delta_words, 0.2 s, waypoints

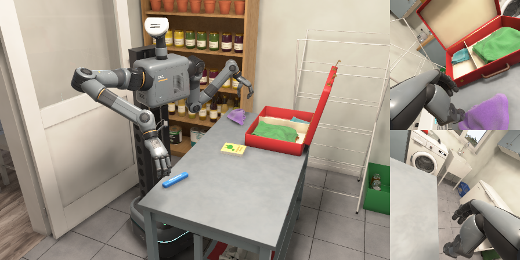R -150 761 1184, -1 100 0, 50 0 -87, 56, tips 16 11 124, 27 83 125, 6 83 124, -16 84 121. L 315 781 2100, -6 100 1, -99 -6 15, 42, tips 17 -18 124, 26 -76 125, 6 -76 124, -15 -76 121. Base. Camera 1748, -1 44 90, 100 2 0

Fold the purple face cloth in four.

R right 0 close 1t500500500i500499500m500500500r500500500 L right 4 down 6 near 6 cw 8 close 1t500500500i500501500m500501500r500501500 B500500500
